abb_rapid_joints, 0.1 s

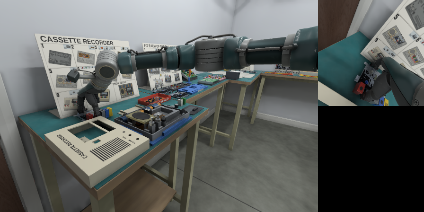R joints 85 10 -94 58 59 -55 52, 737 50 15, 4 1 -100, 99 13 4, 87, tips 15 -3 124, 23 101 126, 6 97 125, -10 41 66, -22 39 60. Torso joints 553. Base. Camera 180 279 253, 62 -70 -34, -74 -67 3
MoveAbsJ [85.5,9.9,-94.4,57.9,58.8,-54.9,52.0], vmax, fine, tool0;
g_MoveTo 86.6;
Set_thumb [15.4,-3.0,123.9];
Set_index [23.4,100.7,125.9];
Set_middle [6.1,96.6,125.3];
Set_ring [-10.1,40.5,65.8];
Set_little [-21.7,38.9,59.5];
Set_torso [553.4];
Set_base [0.0,0.0,0.0];

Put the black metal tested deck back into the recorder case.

g_MoveTo 60.0;
Set_thumb [15.4,21.0,124.9];
Set_index [23.4,92.7,127.9];
Set_middle [6.1,86.6,125.3];
Set_ring [-10.1,40.5,62.8];
Set_little [-20.7,38.9,56.5];
